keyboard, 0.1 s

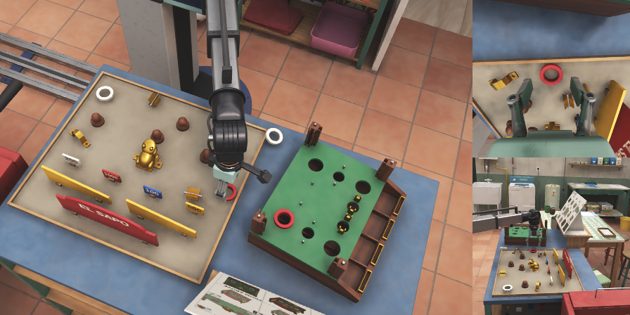R 21 1089 554, 0 100 0, -37 0 -93, 69. Base. Camera 1147, 3 86 50, 100 -4 0

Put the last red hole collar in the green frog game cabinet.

> f7
